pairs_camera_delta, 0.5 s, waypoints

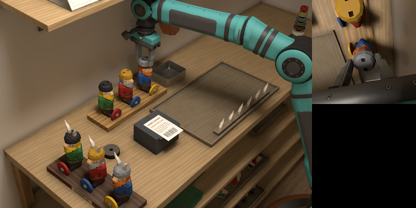R -43 -167 1672, -4 79 61, -75 -42 50, 50. Base. Camera 1043, 3 -79 -61

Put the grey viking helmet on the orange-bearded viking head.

position x=+1 y=+4 z=+3 grip=-8 | base forward=+0 left=+0 turn_left=+0.0
